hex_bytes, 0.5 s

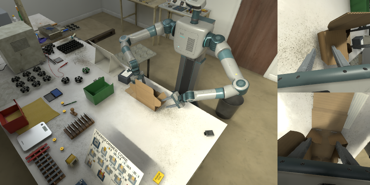R 16 1146 1183, 25 94 -22, 67 0 75, 91. L 219 1149 1013, -61 71 35, -53 -70 49, 59. Base. Camera 2015, 0 71 71, 100 1 0

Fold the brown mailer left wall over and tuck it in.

8717E28279228048017107E697A8E293184F825911800803803
